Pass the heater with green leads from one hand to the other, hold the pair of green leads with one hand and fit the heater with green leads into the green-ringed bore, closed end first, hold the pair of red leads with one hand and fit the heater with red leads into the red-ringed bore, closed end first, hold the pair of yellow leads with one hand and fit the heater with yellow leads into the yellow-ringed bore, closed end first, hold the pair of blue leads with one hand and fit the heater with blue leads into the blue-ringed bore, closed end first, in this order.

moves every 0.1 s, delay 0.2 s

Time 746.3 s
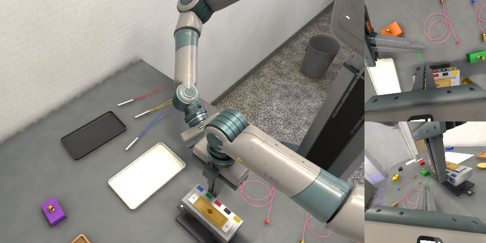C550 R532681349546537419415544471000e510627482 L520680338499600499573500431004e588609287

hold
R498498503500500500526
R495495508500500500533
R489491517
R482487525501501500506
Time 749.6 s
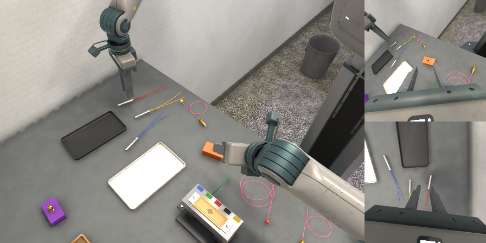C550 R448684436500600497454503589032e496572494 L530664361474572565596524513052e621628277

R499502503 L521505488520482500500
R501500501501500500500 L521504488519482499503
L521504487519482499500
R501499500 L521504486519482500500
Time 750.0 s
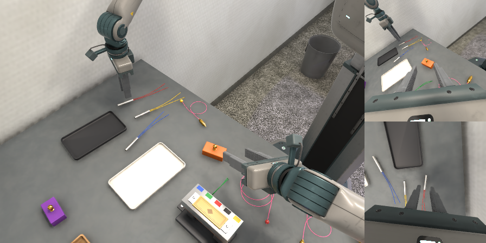C550 R447686437500600500456500590032e496574493 L535666358463559572593519532060e636632276

L521504486520482500500
L521504486520482500500
L521504486519482500500
L521504485519482500500
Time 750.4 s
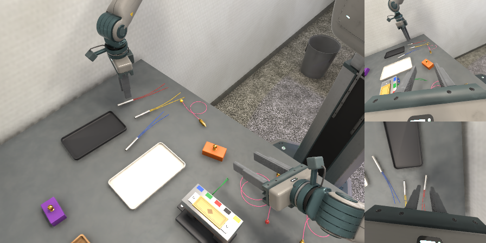C550 R447686437500600500455500590032e495574492 L542667353448542574583508555060e658635277

L521504485519482500500
L521504484519483500500
L519504485518484500500
L517504486516485500500
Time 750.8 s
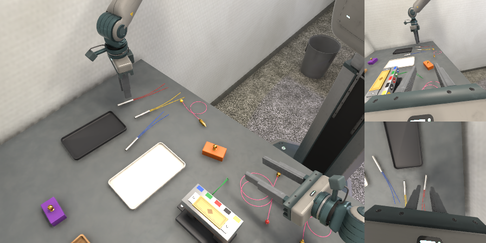C550 R447686437500600500455500590032e495574492 L548668349434528570572495570060e675638281

L513503489512488500500
L510502492508492500500
L506501496505495500500
hold
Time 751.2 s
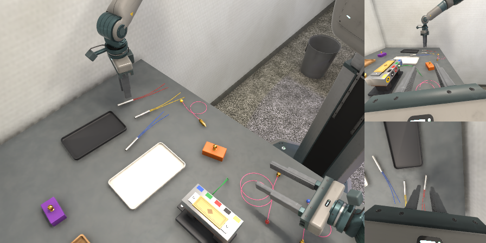C550 R447686437500600500455500590032e495574492 L553670345426519564562485577060e684641287

hold
hold
hold
R501506500500499501497 L501499501
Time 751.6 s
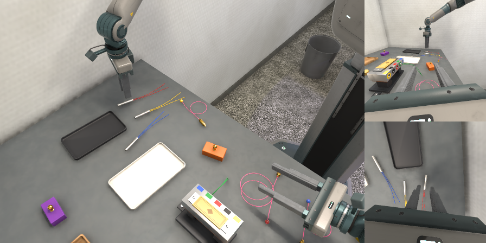C550 R447686437500600500455500590032e495574492 L553670345424517562560483578060e687642289

R502513500500498501495 L502498502
R502525500 L502498503
R502531500500498500500
R501529500
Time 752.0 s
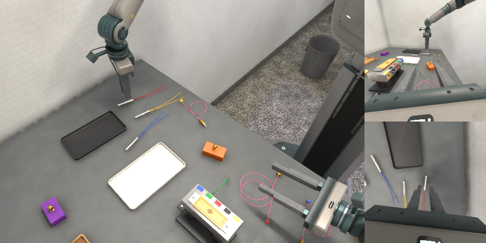C550 R447688437500600500454500589027e495575492 L554670345424517562560483578060e688642289

R501522501
R501513501
hold
R501502500
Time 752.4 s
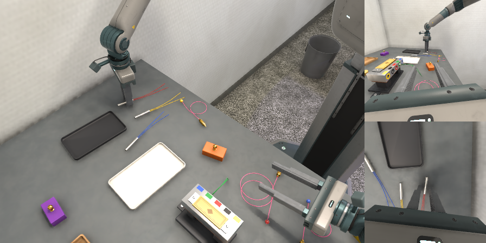C550 R447697437500600500453500588027e495581489 L554670345424517562560483578060e688642289

hold
R501500500
R501500500500499500474
hold
hold
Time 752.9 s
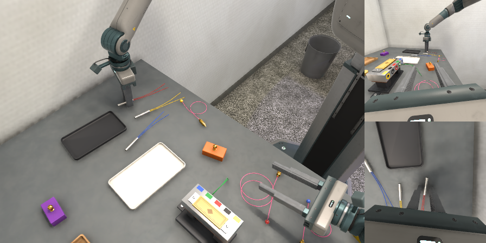C550 R447698437500600500453500588027e495582489 L554670345424517562560483578060e688642289

hold
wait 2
R503494501 L501500501500500499500
R506487500
R511472500
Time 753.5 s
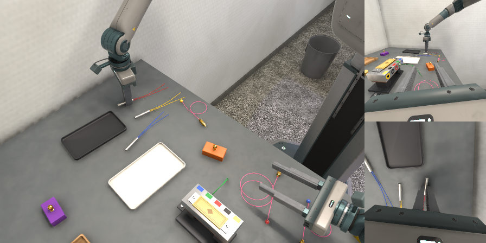C550 R448698437500600500452500588008e495582489 L554670345424517562560482578060e688642289

R516458498
R521444496499499500500
R527436494500498500500e505457521
R531431491500497500500e506456520
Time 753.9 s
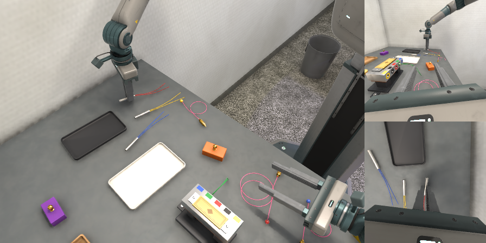C550 R451688437499600500452500588008e496574494 L554670345424518562560482578060e687641289

R534430488500496499500e506457515
R536433483500496499500
R537438476500495499500
R539447467500495499500
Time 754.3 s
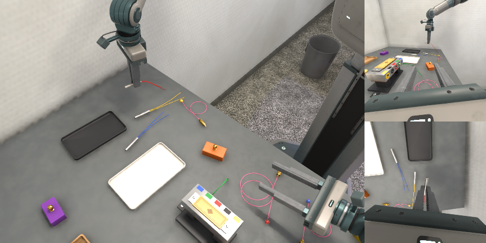C550 R459670434499600500450500586008e497564499 L554670345424518562560482578060e687641289

R541455458501495499500
R543465450501495499500e495476467
R544474444500495499500e493480457
R546482440500495500500
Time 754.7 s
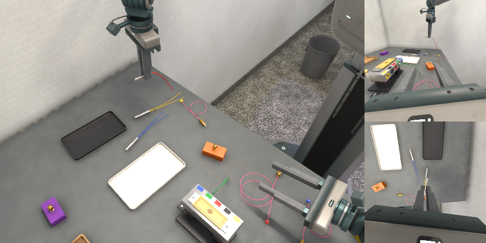C550 R473652422499600500445500583008e498552497 L554670345424518562560482578060e687641289

R547488438500495500500
R547491438500495500500
R547493437499495499500
R548494437499495499500e499493437
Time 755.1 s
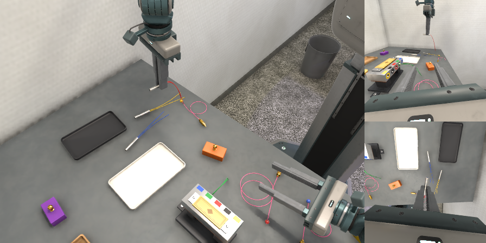C550 R486648403499600500440499580008e496548481 L554670345424518562560482578060e687641289

R548494437499495500500e501495436
R548494437499495500500e504496434
R548494437500495500500e507497433
R547495438500495500500e510499433
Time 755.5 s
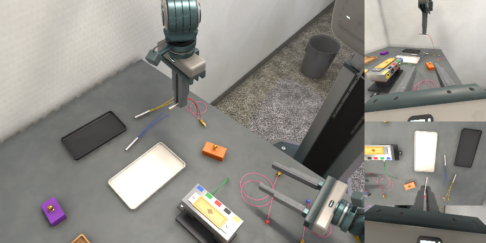C550 R499646386499600500437500578008e495546467 L554670345424518562560482578060e687641288

R547495438499495500500e514500431
R547497438499495500500e516503434
R546500439499495500500e519505435
R544505443499495500500e520510438
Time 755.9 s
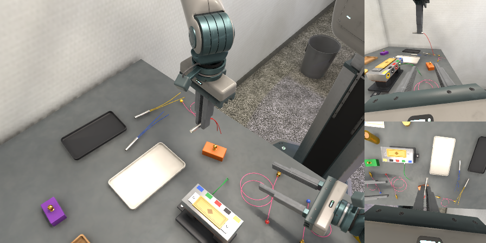C550 R515645364499600500432499574008e499545441 L554670345424518562560482578060e687641289

R540509448499496500500e520513444
R533511457499496500500e518514453
R526511466e516512462
R518508476499498500500
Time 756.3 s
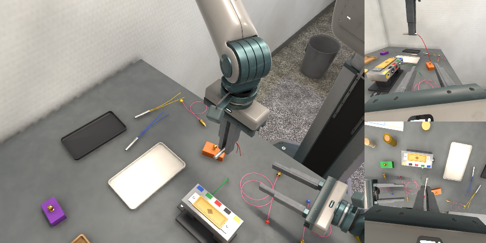C550 R527647347499600500429499570008e506548423 L554670345424518562560482578060e687641288

R513505485
R507503493
R504501497
hold
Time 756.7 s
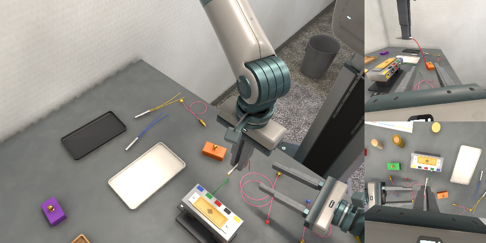C550 R532650340500600500428500569008e508550416 L554670345424518562560482578060e687641288

hold
hold
hold
hold
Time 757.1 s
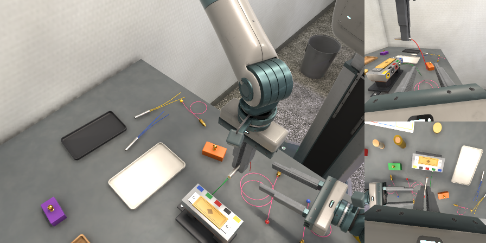C550 R532650340500600500428500569008e509550415 L554670345424518562560482578060e687641288

R500499502
R500499503 L500499502
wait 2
L500499502
hold
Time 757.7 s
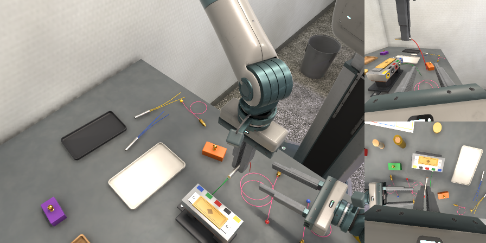C550 R532650340500600500428500569008e509550415 L554670345424518562560482578060e687641288

hold
L497500504501498499500
L492501508503495498500
L484503515505491497500
L477505521506488496490
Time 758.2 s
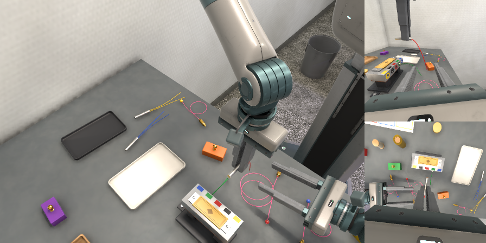C550 R532650340500600500428500569008e509550416 L553670346423518561558481579060e687642288

L471505524506488496500
L469505524505490497500
L474504519
R500499501 L481503514
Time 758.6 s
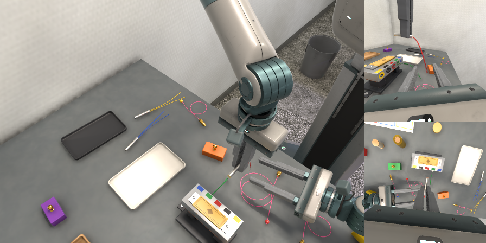C550 R532650340499600500428500569008e509550416 L545672352417517553548473584050e677642285

L489502508
L495500505499500500497
L499499503499500500497
L500499502499500500460
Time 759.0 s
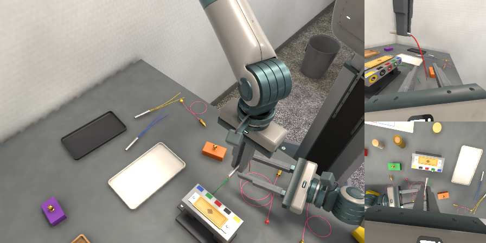C550 R532650340500600500428500569008e509550415 L540673355416517551545472585047e668639280

L500499501500500500460
L500499502500500500483
hold
hold
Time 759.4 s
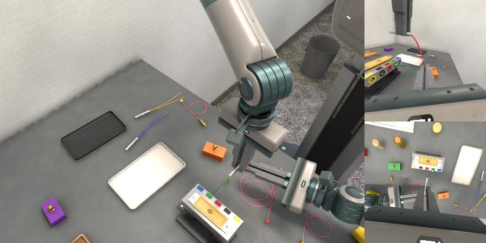C550 R532650340500600500428500569008e509550416 L540673356416517551545473585000e667638280

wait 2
R500504502
R500510502 L501500502
R501521501 L503502502500500498500
R501531501500499500500 L505505502501499496500
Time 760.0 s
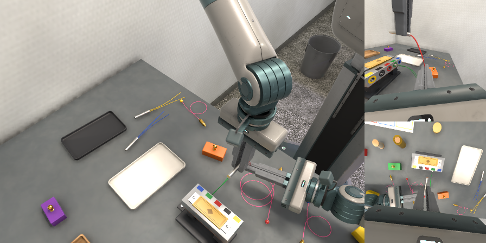C550 R532650340500600500428500569008e509551415 L540673356415517551545472585000e667638280

R501540501 L509509501502497493500
R501546501 L512515500502495491500
R500549501 L515519501503494488500
R501549501 L516521502503494487500
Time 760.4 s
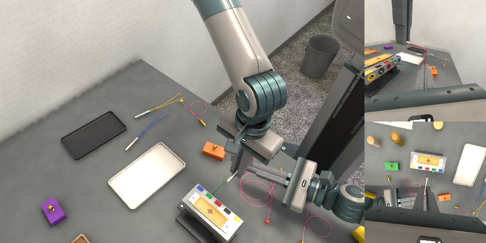C550 R532658340500600500427500569008e509556414 L541675356416519550544470585000e664635277

R500545500 L514522504503493486500
R499538500499499501500 L512522506503494487500
R498526498 L508520506502494488500
R497516498 L505516503502496490500
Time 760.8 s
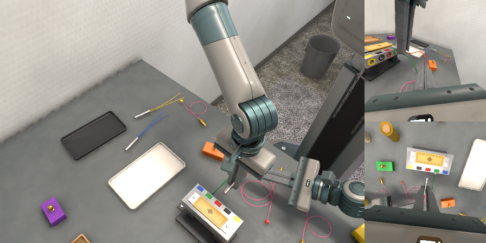C550 R532673340500600500427500568008e509566412 L545681356415528545534462586000e660630273

R496507497499500500500 L500510500501497493500
R496503496 L498505497
R497500497 L497502497
R498499498
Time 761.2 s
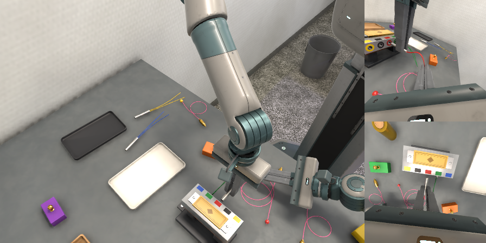C550 R531681339499600499427500568008e510572410 L547686357417537542524457587000e655628271

hold
hold
L500499501
hold
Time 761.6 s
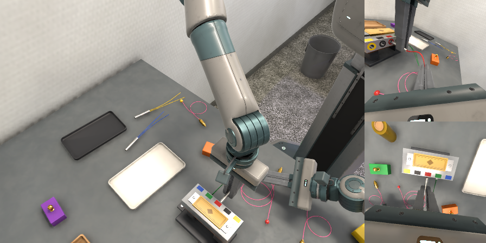C550 R530681338500600499427500568008e510572410 L546687356417538541523456587000e655628271

R500499501
hold
L500499501
R499499500 L499499500
R498499499500501501500
R497499498 L498499499
R497499497 L498499499
R498500498500500500500 L498499498
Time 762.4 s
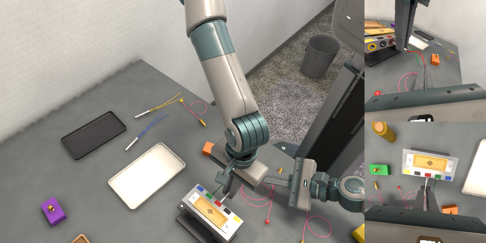C550 R530681337499600499427500568008e510572410 L546687356417538541524456587000e654628271

L498499498
R499501499 L498500498
R500500498 L497500498
R500499498 L497500498
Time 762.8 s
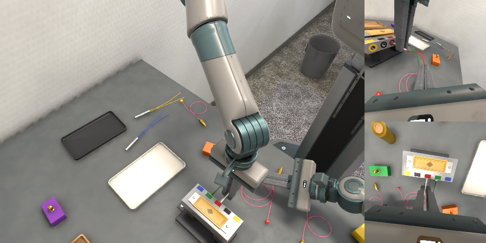C550 R529681337499600500427500568008e510572409 L545687355417537541524456587000e654627271

R499497498 L497499498
R498497499 L498499498
R497497500 L498499498
R498498502 L498499498
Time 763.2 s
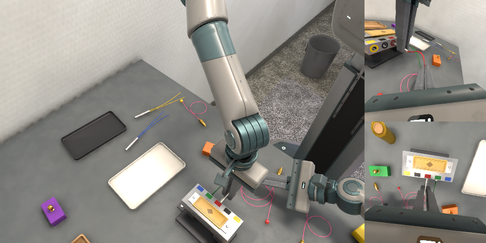C550 R529681336499600500427499569008e511572409 L544687354417537541524456587000e654627271

R498500503
R498501502 L498499499
R499502501 L498499499
R499501499 L497499498
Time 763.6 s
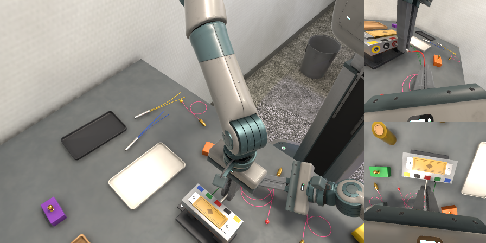C550 R528681336500600499427500568008e510573409 L543687353417537541523456587000e654627271

R498500498 L497499498
R497499498 L497499498
R497499497 L498499498
R496499497 L498499498
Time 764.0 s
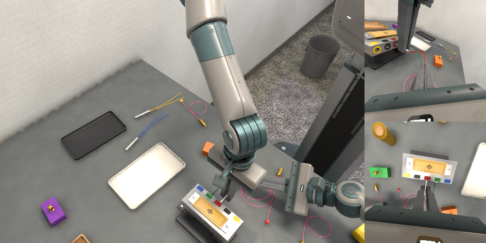C550 R528681335499600499427500568008e511573409 L543687353417538541523456587000e654627271

R496499497 L498499498
R496499496 L498499499
R495499496 L498499499
R495499496 L498499499
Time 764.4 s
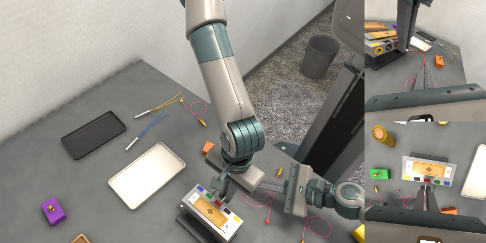C550 R527681334499600500427500568008e511574408 L542687351417537541524456587000e653626270

R496499496 L498499498
L498499499
R498500499
hold
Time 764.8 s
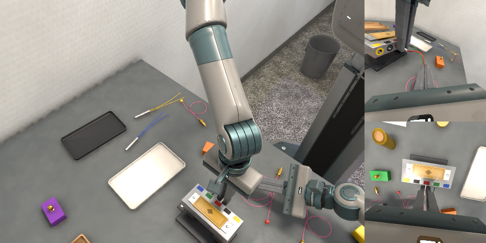C550 R526681333500600500427500568008e511574408 L541687351417537541524456587000e653626270

hold
R500499501500500500500
hold
hold
hold
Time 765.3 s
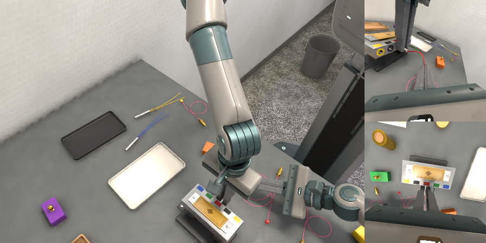C550 R525681332500600500427500568008e512574407 L541687351417538541523456587000e653626270

R501499502
R501499502500500500510
R501499502500500500509
hold
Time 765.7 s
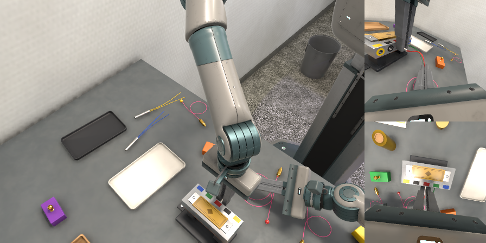C550 R525681332500600500427500568011e512574407 L541687351417538541523456587000e653626270

hold
R502499503
R507499508499500501500
R512499514
R517499519
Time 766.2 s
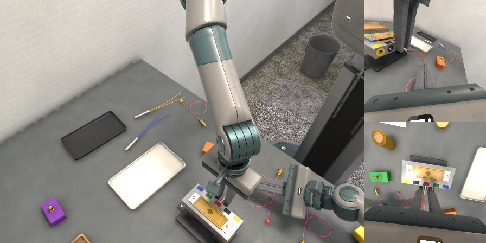C550 R525681333500600500427500568017e511574408 L541687351417538541524456587000e653626270

R518499520
R513499516
R508499510
hold
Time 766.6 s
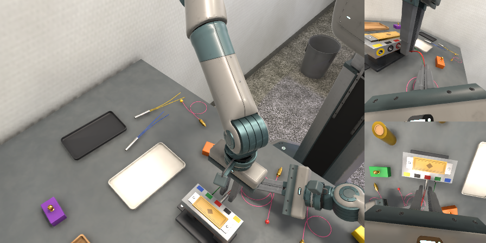C550 R530681337499600499427500568017e510572410 L541687351417537541524456587000e653626270

R503499503500500499490
hold
R500498500 L500499500
R497499498500500500500 L498499498
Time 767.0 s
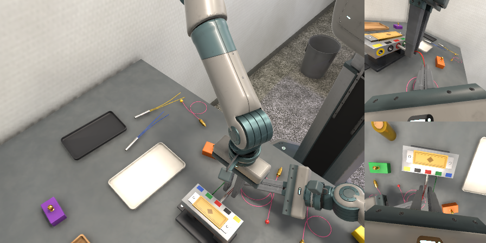C550 R531681339499600499427500568004e509572411 L541687350417538541523456587000e653626270

R494499495 L494499495
R491499491 L491499491500499500500
R489499489 L488499489
R488499488 L488499487
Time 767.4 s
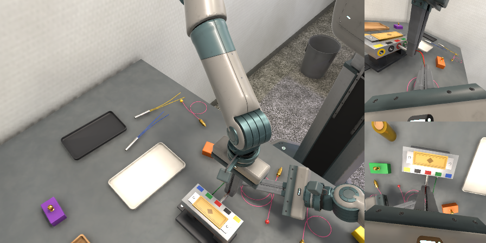C550 R531681338499600499427500568004e510572411 L540687350417538541523456587000e653626270

R488499488 L488499488
R490499490 L492499491
R492499493
R495499495 L498499499
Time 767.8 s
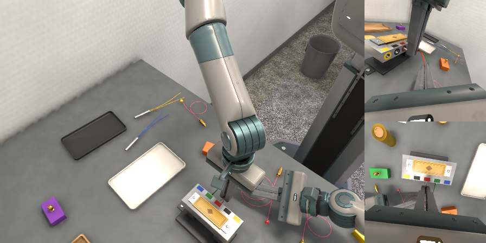C550 R527681334499600499427500568004e511574408 L536687345417537541523456587000e652625270

R497498497
hold
hold
hold
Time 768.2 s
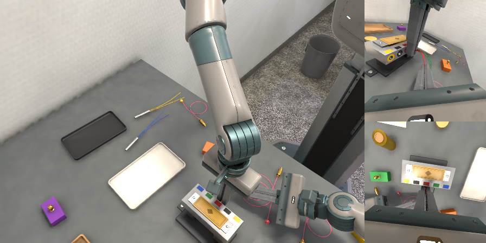C550 R525681332500600500427500568004e512575408 L535687345417537541523456587000e652625270

L504498498499500501526
L509495495499500501534
L518491490
L526486485500500500509
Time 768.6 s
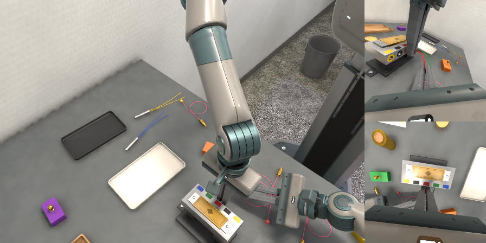C550 R525681332500600500427500568004e512575408 L536686344416537540523457587034e653625270

L533482482499502502500
L536479482499504505508
L533480487498506507500
L527484491497507508500
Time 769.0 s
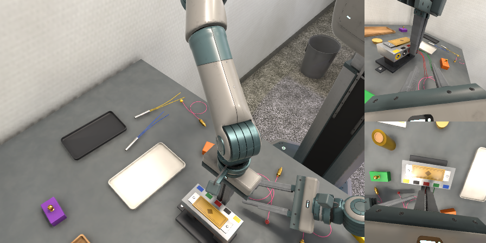C550 R525681332500600500427500568004e512575407 L544682339416536541525458587051e664621268

R498497499 L521487496497508508500
R498496499499500501514 L519489497496508508508
R499491500 L521489497495509509500
R500485500 L523487497494511512500
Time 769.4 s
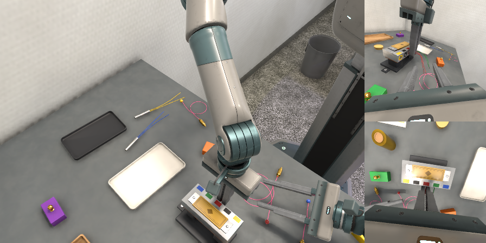C550 R525680332500600500427500568007e512575408 L552677337417531547535463586059e680625273

R502477504 L526485498494512514500
R502467508 L527483498494513515500
R497461515500501500500 L525483498495511514500
R490462524500502500500 L520485498496509512500
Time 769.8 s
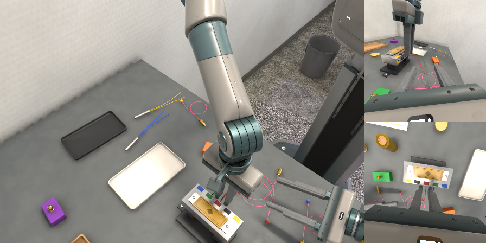C550 R525676332499600499427500568018e511572408 L558674336420525554548472583059e690632281

R481472535500503500503 L513490500497507509500
R471486547500504499500e478484542 L507494500
R464497555500504499500
R459504561500505499500
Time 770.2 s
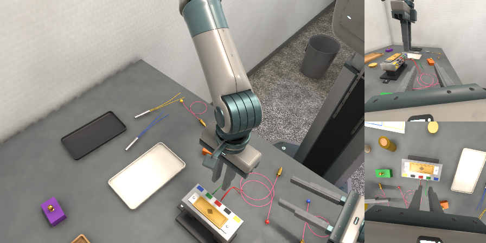C550 R522666339499600499428500570021e507564415 L564670335423518561559482579059e698636289

R458507563500505500504
R457508564501505500500
R457509564501505500500
R457509564500506500500e486501556
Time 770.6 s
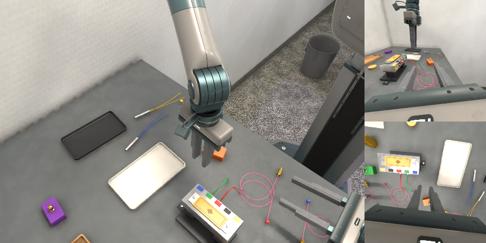C550 R507667359499600499433500574025e498561436 L565670335424517562560483578059e698636290

R457510564500506500503
R456509564500506500500
R457509565500505500500
R457509564500505500500
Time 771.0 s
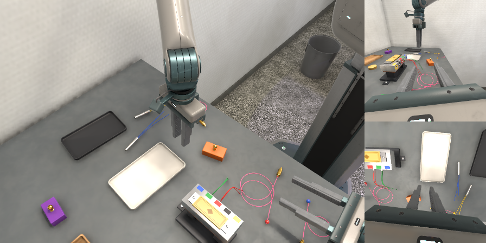C550 R494670378499600499437500578028e494561454 L565670335424517562560483578059e698636290

R457509565500505500500
R456510564501505500500e500507549
R457513563501505500500e502508547
R459518561500506500500e503510541
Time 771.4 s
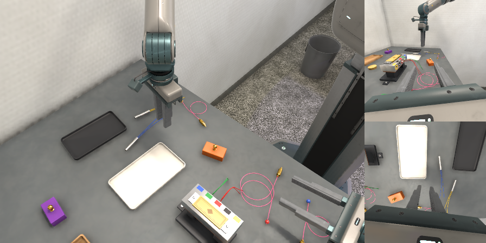C550 R480673398499600499441501581028e493563472 L565670335424517562560483578059e698636290

R462523556500506500500e503516534 Le499503502
R467528549500505500500
R474527538500504500500
R482523528
